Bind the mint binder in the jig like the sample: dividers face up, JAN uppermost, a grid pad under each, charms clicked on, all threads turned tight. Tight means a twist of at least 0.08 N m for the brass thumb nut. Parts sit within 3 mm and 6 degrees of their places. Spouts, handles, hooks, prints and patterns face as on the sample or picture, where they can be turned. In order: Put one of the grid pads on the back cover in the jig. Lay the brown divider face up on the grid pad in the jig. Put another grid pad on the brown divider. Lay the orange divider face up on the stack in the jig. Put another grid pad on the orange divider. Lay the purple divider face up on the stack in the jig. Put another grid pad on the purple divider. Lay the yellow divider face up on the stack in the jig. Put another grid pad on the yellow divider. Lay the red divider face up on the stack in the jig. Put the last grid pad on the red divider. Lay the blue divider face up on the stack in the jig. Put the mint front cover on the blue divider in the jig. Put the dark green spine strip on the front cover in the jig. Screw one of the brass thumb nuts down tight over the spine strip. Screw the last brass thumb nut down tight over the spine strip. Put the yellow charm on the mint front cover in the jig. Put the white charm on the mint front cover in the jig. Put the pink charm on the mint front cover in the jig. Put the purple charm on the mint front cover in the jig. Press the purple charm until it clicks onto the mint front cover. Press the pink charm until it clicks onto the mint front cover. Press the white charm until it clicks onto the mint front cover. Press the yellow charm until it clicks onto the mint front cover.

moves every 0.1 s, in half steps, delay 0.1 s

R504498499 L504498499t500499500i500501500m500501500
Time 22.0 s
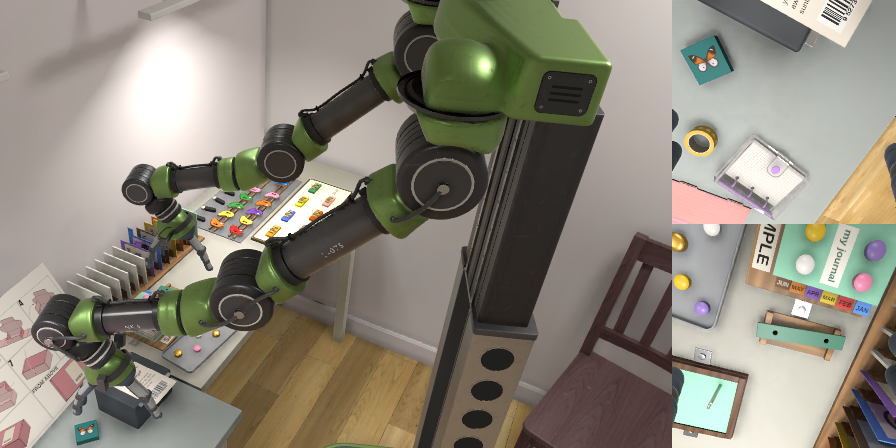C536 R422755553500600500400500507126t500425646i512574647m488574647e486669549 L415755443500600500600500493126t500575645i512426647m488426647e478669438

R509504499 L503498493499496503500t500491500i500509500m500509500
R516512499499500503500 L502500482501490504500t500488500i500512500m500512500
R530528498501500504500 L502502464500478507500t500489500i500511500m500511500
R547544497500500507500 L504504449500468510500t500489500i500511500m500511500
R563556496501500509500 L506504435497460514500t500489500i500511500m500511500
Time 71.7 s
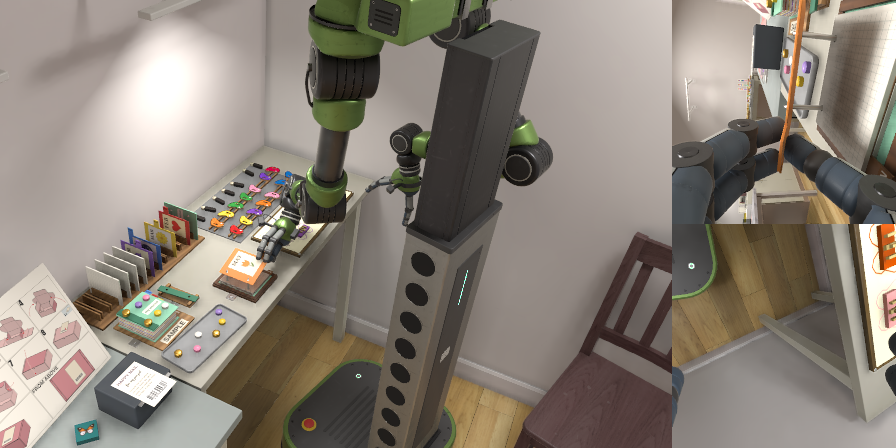C536 R560759638468591526429459557126t500425646i512574647m488574647e631682582 L472774583459519411507598518000t500507645i512493646m488493646e509704556

L499524496
hold
hold
hold
hold
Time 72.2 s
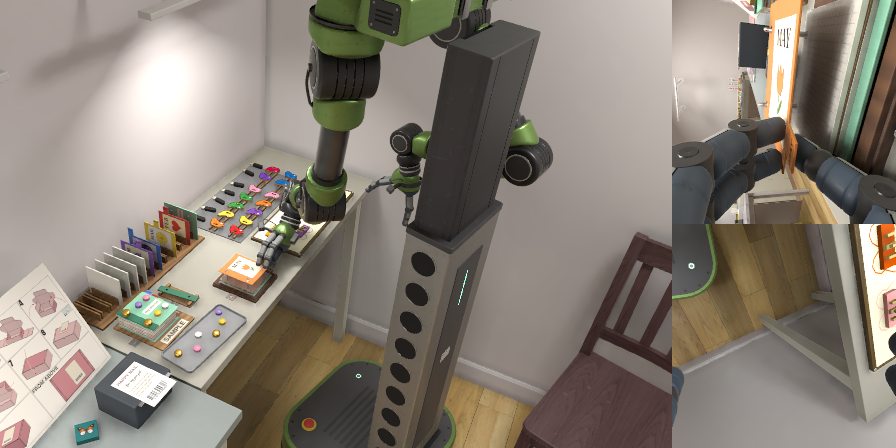C536 R560759638468591525429459557126t500425646i512574647m488574647e631682582 L472778583459523412508597521000t500508645i512494646m488493646e508704557

L499490496
L499480496498500501500
L501472497497500502500
L501468497
L500466500497500502500
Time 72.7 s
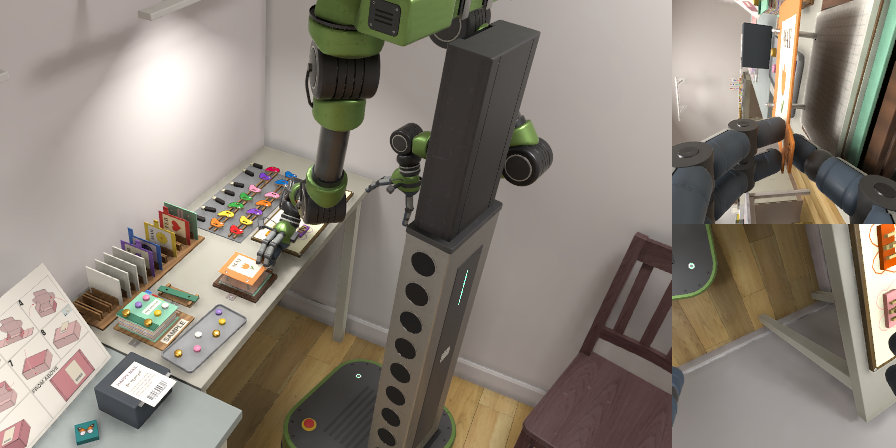C536 R560759638468591526429459557126t500425646i512574647m488574647e631682582 L472775583459522411507598521000t500508645i512494646m488493646e509704555

L500464500494500502500
L500466500
L500470500
L500480500497500502500
hold
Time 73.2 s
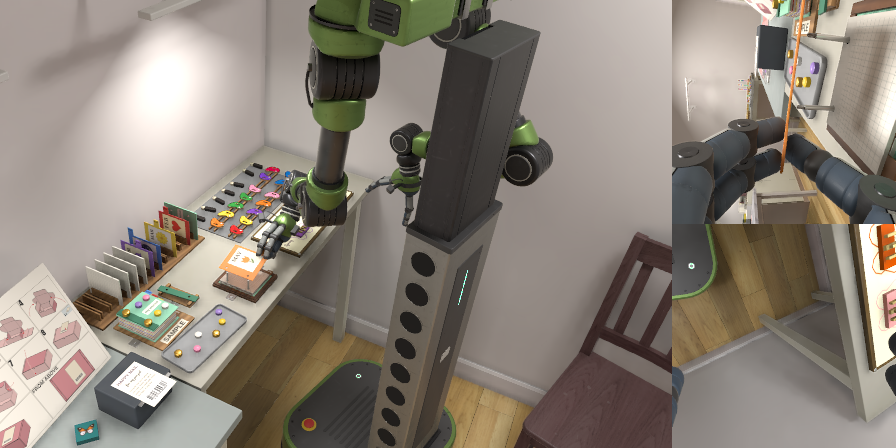C536 R560759638468591526429459557126t500425646i512574647m488574647e631682582 L472769583459519411506598518000t500508645i512494646m488493646e509705553

hold
hold
hold
L501504497505500497500
L503510498508502494500
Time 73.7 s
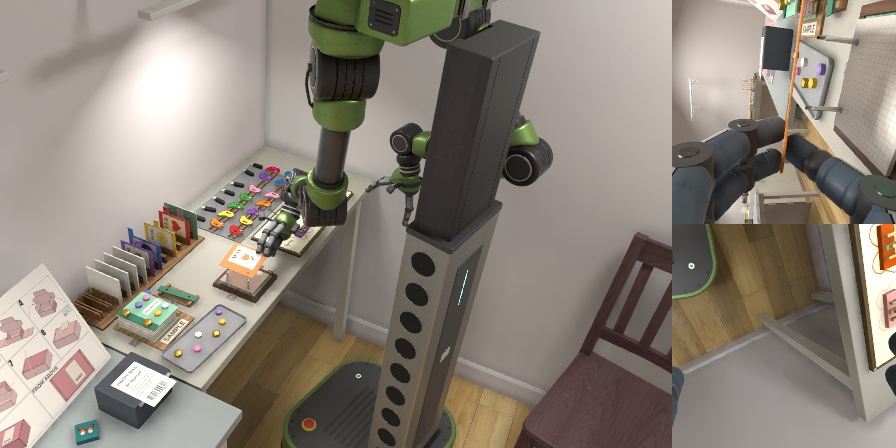C536 R560759638468591526429459557126t500425646i512574647m488574647e631682582 L472768583458518411505598517000t500508645i512494646m488493646e509705553

L502516496508502494500
L503520498507500495500
L501528497506500498500
L499534498508500497500
L499538498509500496500
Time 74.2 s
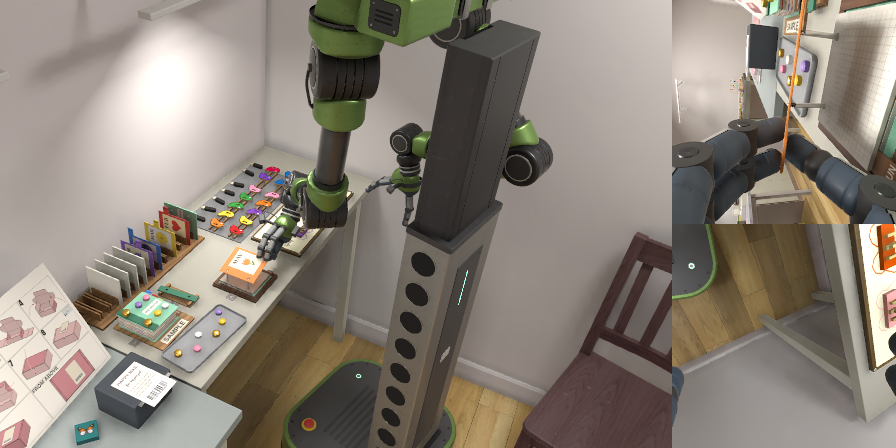C536 R560759638468591526429459557126t500425646i512574647m488574647e631682582 L473772583459523412509597522000t500508645i512494646m488493646e509705552

L499538498509500496500
L501526497
L501514497
hold
hold
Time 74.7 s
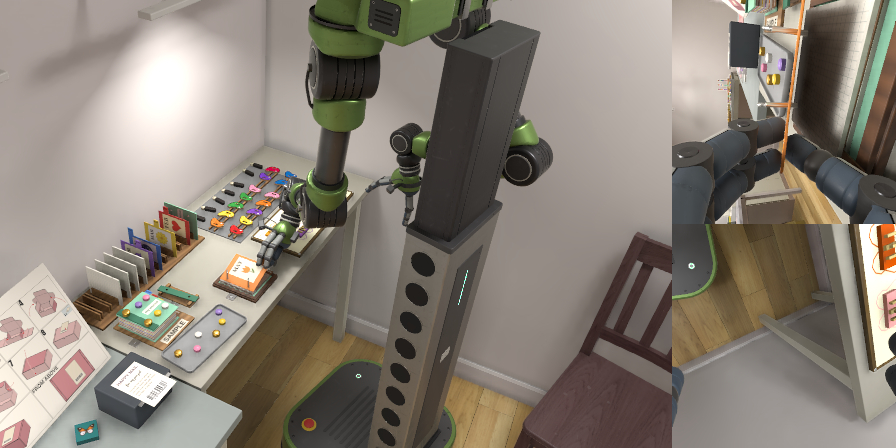C536 R560759638468591526429459557126t500425646i512574647m488574647e631682582 L473778583459528413510596526000t500508645i512494646m488493646e509705552

hold
L499500498507500495500t500494498i500505498m500505498
L498502497514500493500t500498499i500502499m500502499
L498502494525500487500t500501500i500499500m500499500
L497502492532502483500t500502500i500498500m500498500
L496502491536502482500t500503500i500497500m500496500
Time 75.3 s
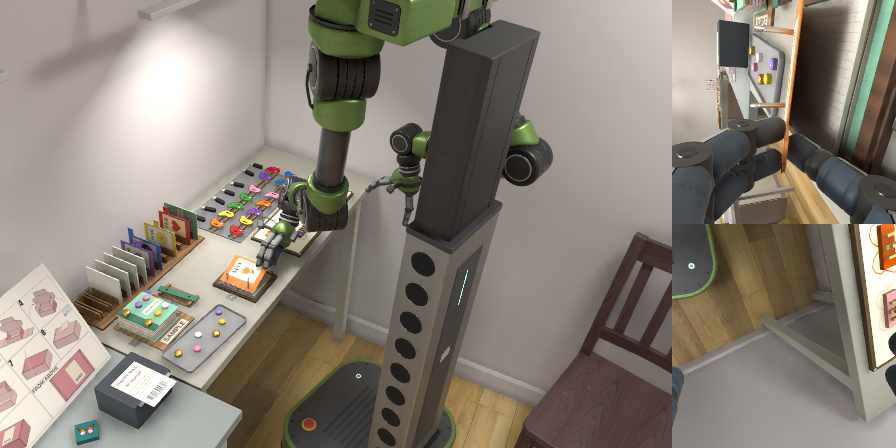C536 R560759638468591525429459557126t500425646i512574647m488574647e631682582 L473779583461538416515593535000t500509645i512493646m488492646e510706545

L497502492536502482500t500504500i500495500m500495500
L503500505533500484500t500505500i500495500m500495500
L510500522530500487500i500496500
L516500533527500486500
L517496539525500487500
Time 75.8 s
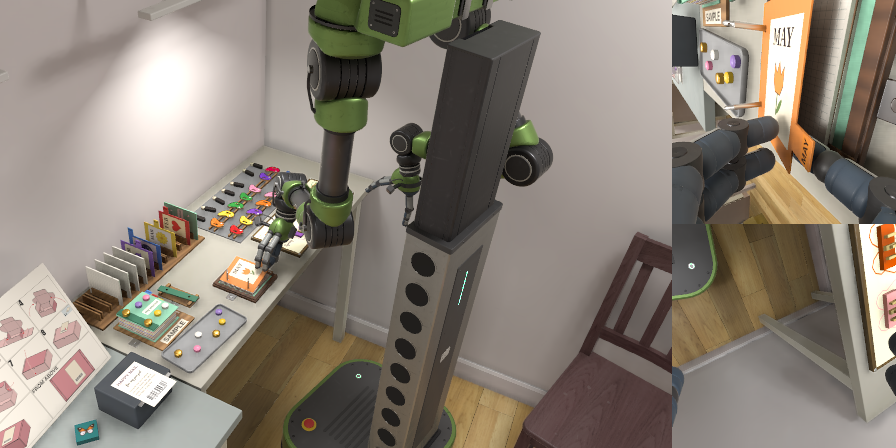C536 R560759638468591526429459557126t500425646i512574647m488574647e631682582 L473779584466561428526579555010t500514645i512487646m488487646e512707536

L516484533528500488500
L509468523530500487500i500499500
L482454503534500486500
L450448484536500485500
L414456467533502487500
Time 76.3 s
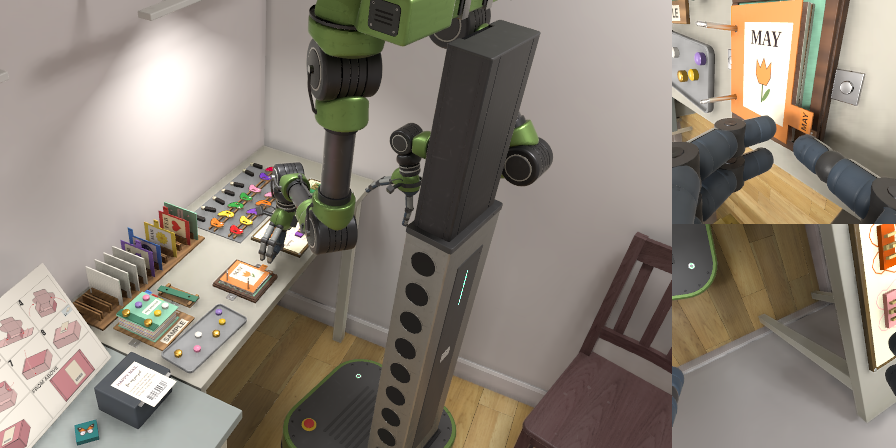C536 R560759638468591525429459557126t500425646i512574647m488574647e631682582 L475776590472576441532565568011t500515645i512486646m488486646e514706531

L390468457526502489500
L375478450522502492500
L369480447520500494500
L368482446521500495500
L368482446521500495500
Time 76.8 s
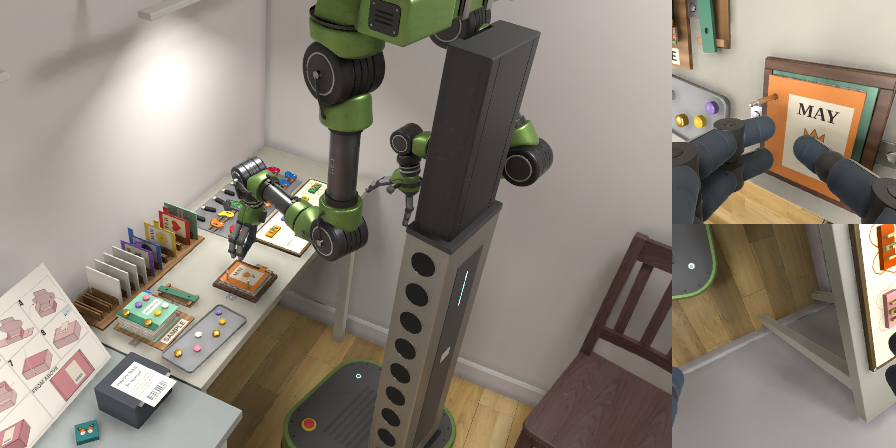C536 R560759638468591526429459557126t500425646i512574647m488574647e631682582 L454769582479588458538547580012t500515645i512486646m488486646e518706529

L368482446521502495500
L366482444520502494500
L366482444520502494500
L368482446520502494500
L368482446521500495500
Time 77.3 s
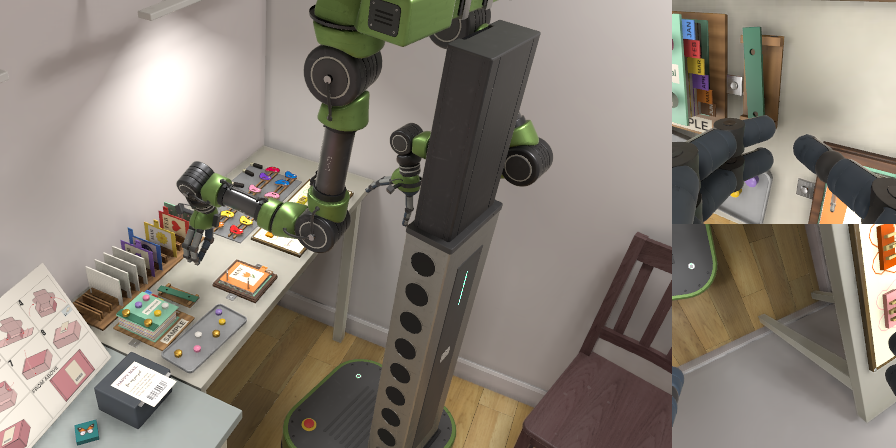C536 R560759638468591526429459557126t500425646i512574647m488574647e631682582 L424766571484595473540531586012t500515645i512486646m488486646e503706538

L368482446521500495500
L368482446520500494500
L368482446520502494500
L369480444520502494500
L373480447521500495500
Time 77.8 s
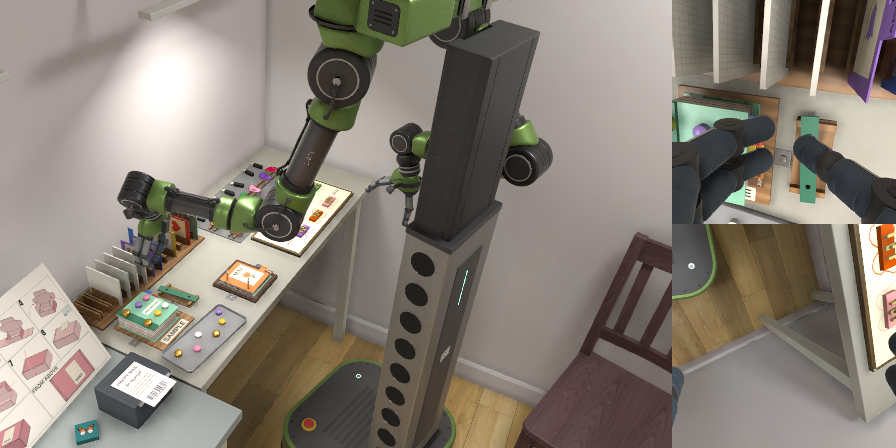C536 R560759638468591526429459557126t500425646i512574647m488574647e631682582 L396763561489599488542516589012t500515645i512486646m488486646e477700539

L384482451518500495500
L400486457515500497500
L430500468511500498500
L458512481507500500500
L482514491
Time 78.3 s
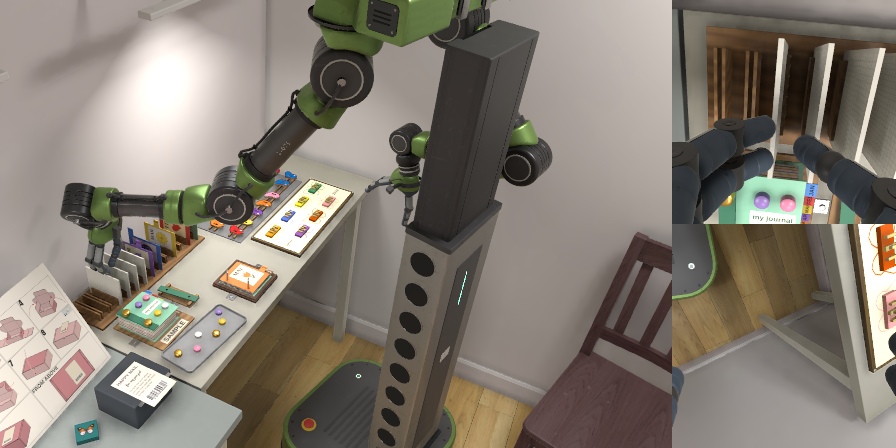C536 R560759638468591526429459557126t500425646i512574647m488574647e631682582 L375761552493600499543504590012t500515645i512486646m488486646e456687535

hold
L500500500
hold
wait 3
L504498502
hold
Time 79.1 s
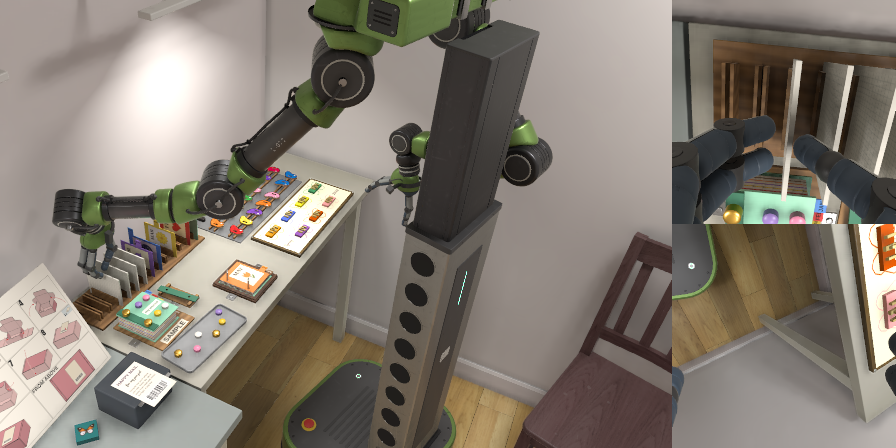C536 R560759638468591526429459557126t500425646i512574647m488574647e631682582 L373763552492600500543504590012t500515645i512486646m488486646e454686535

L506496501
hold
hold
L503498501
hold
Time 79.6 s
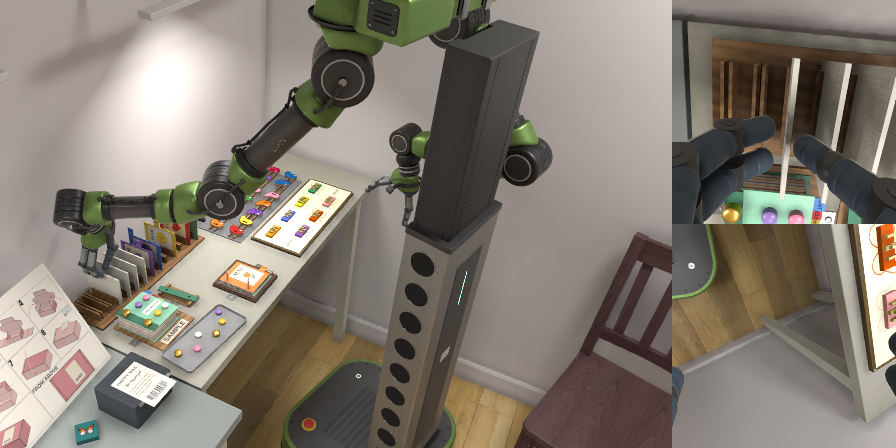C536 R560759638468591526429459557126t500425646i512574647m488574647e631682582 L373763552492600500543504590012t500515645i512486646m488486646e454686535

hold
L503506501
L503514501
L502520499
L502522499
L502514499500500500500
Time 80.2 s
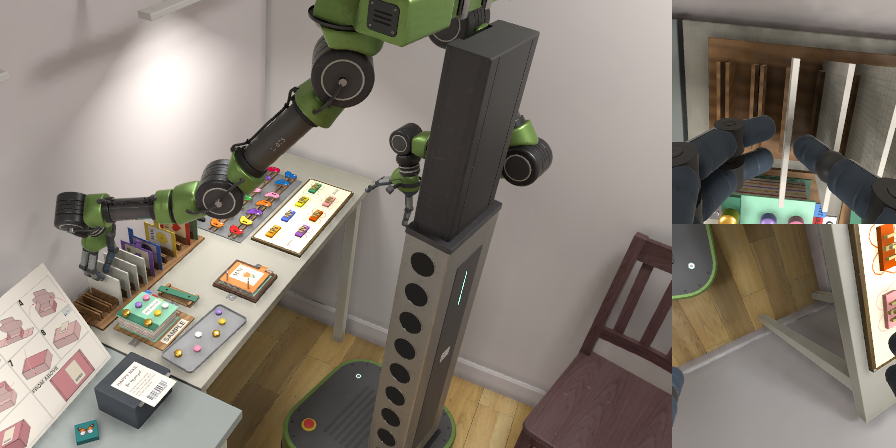C536 R560759638468591526429459557126t500425646i512574647m488574647e631682582 L373765552492600500543503590012t500515645i512486646m488486646e454686535

hold
hold
hold
hold
L504500502497500502500t500495500i500504500m500504500
L502502503492500503500
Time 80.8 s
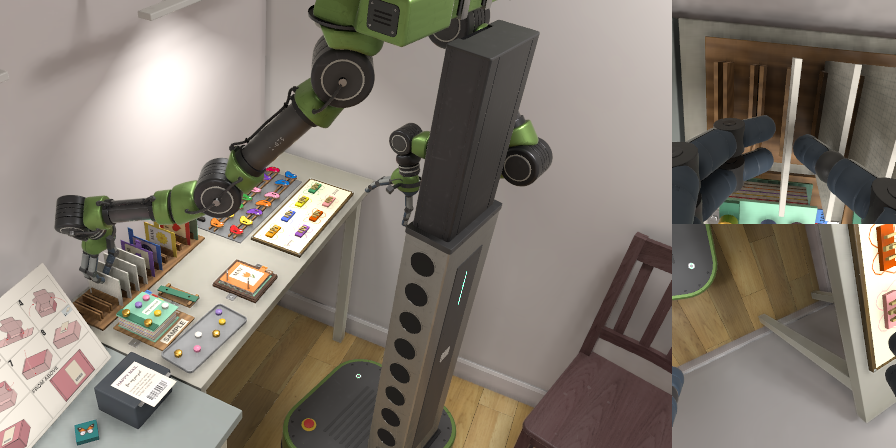C536 R560759638468591526429459557126t500425646i512574647m488574647e631682582 L373767552492600500543503590012t500515645i512486646m488486646e453685535

L503502505491500504500t500495500i500504500
L503500505491500504500t500495500i500505500m500504500
L505500504493500505500t500495500m500504500
L506498501t500499500i500505500m500504500
Lt500497498i500502499m500501499
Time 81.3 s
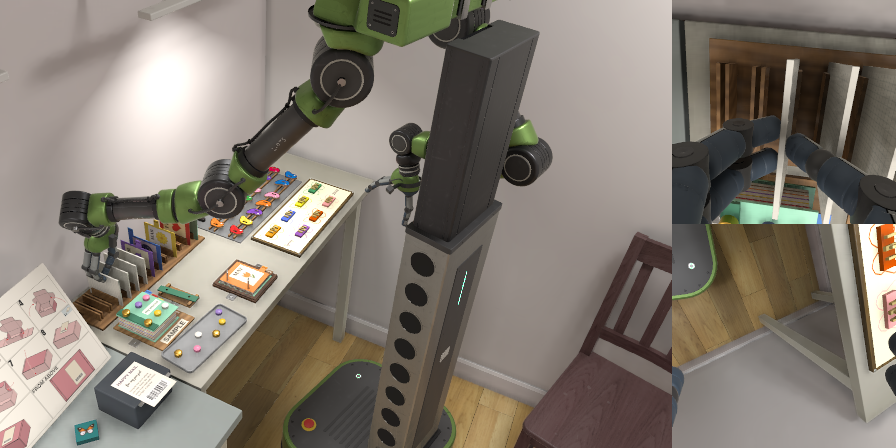C536 R560759638468591526429459557126t500425646i512574647m488574647e631682582 L373767552490599494543510590001t500509646i512491647m488491647e455687537

L503492501t500494497i500504498m500503498
L502478499t500490495i500506497m500505497
L503458501
L513434498496500501500m500506498
L529420497489500505500i500507497
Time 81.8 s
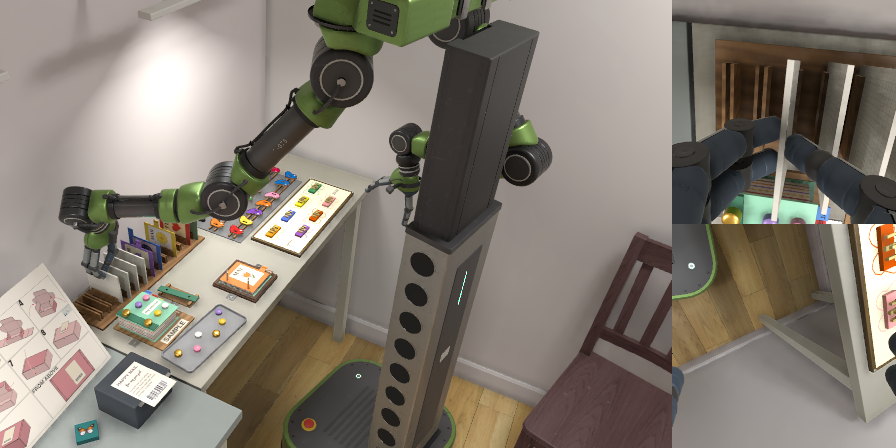C536 R560759638469591526429459557126t500425646i512574647m488574647e631682582 L374762552489599494543510590000t500508645i512491647m488491646e457689537

L560430495478500510500
L588450493467500516500
L608470491459500518500
L615480491455500519500
L617488497455500519500
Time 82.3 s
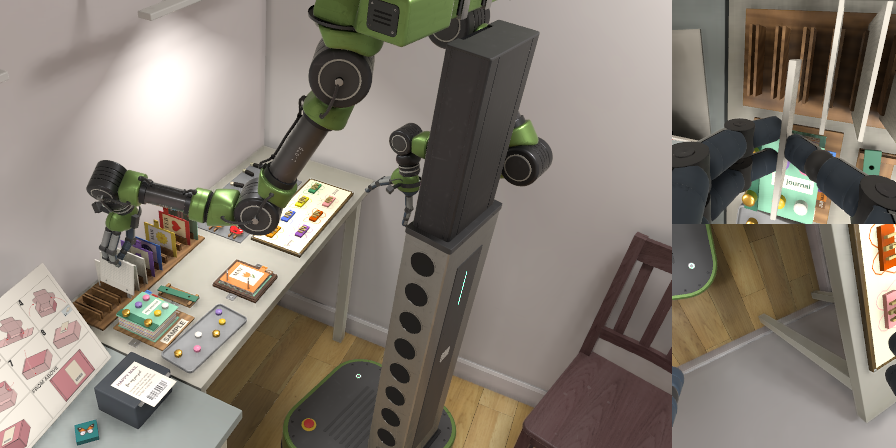C536 R560759638468591526429459557126t500425646i512574647m488574647e631682582 L390752550479594473541534585000t500508645i512491646m488491646e480700539

L617496507455500519500
L615504523454498522500
L614512538454498522500
L612520554454500522500
L612526564456500521500
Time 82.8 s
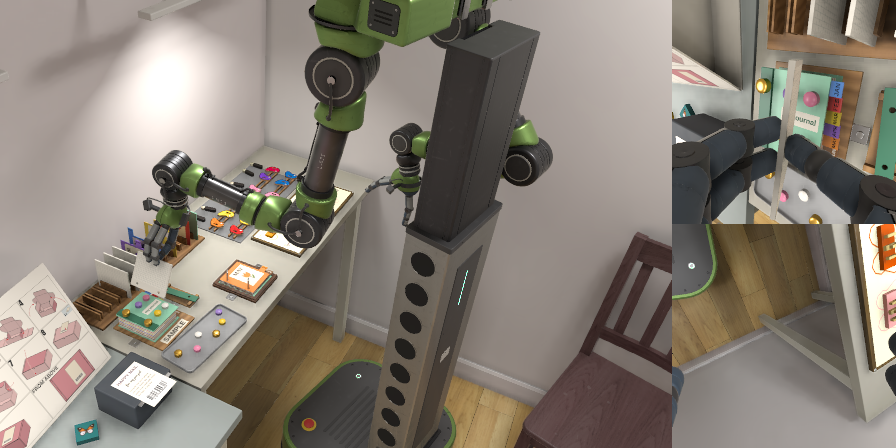C536 R560759638468591526429459557126t500425646i512574647m488574647e631682582 L413753555466576445533565569000t500508645i512491646m488491646e504706539

L611530569456500521500
L610532572456500521500
L610534572456500521500
L609534573456500521500
L609534573456500521500
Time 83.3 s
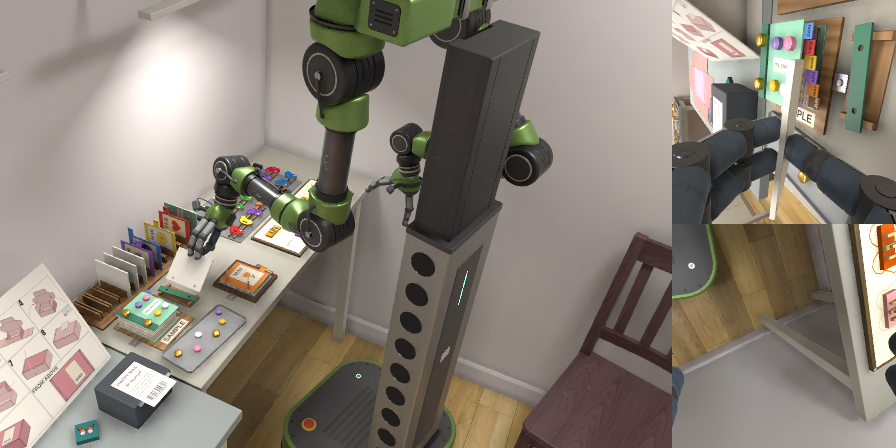C536 R560759638468591526429459557126t500425646i512574647m488574647e631682582 L435759568457549424521587544000t500508645i512491646m488491646e511706537

L609532573456500521500t500492497m500507497
L610532572456500521500
L609532570458500520500
L598534564461500517500
L584534554469500514500
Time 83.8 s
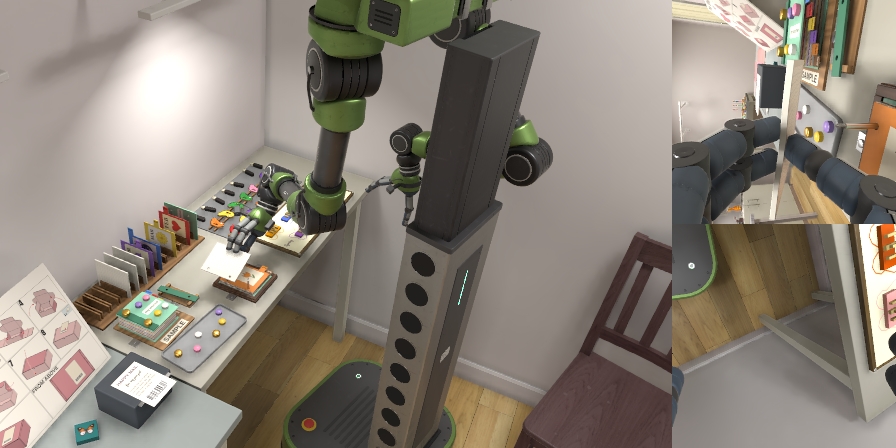C536 R560759638468591526429459557126t500425646i512574647m488574647e631682582 L457765583451516414507599515000t500508645i512491646m488491646e507705552

L558534535478500510500
L535532519
L516524506494498502500
hold
hold
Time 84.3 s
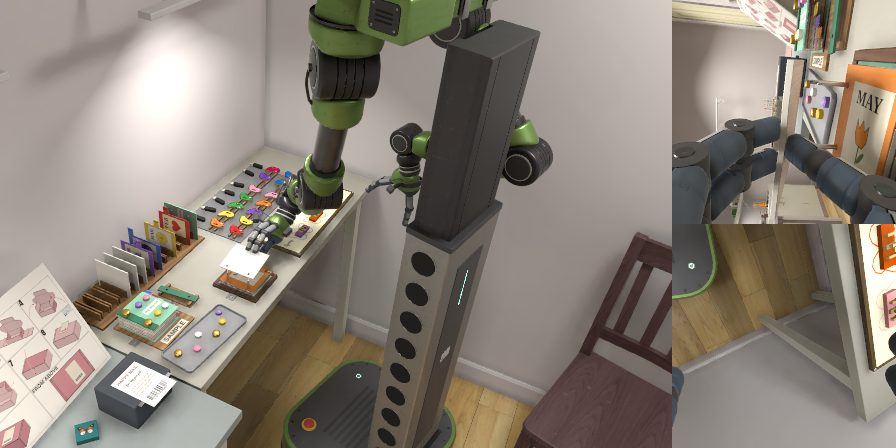C536 R560759638468591525429459557126t500425646i512574647m488574647e631682582 L465771588451505413502600504000t500508645i512491646m488491646e506701566

hold
hold
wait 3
L498502497
hold
hold
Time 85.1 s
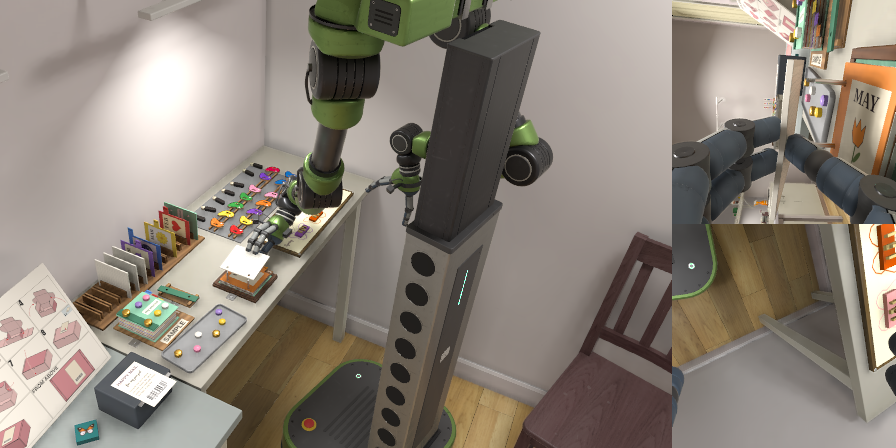C536 R560759638468591526429459557126t500425646i512574647m488574647e631682582 L465771587451505413502600504000t500508645i512491646m488491646e506701566

hold
L500502500499500506500
L498506501498500508500
L498510501496500512500
L500512500496500512500
L500514500
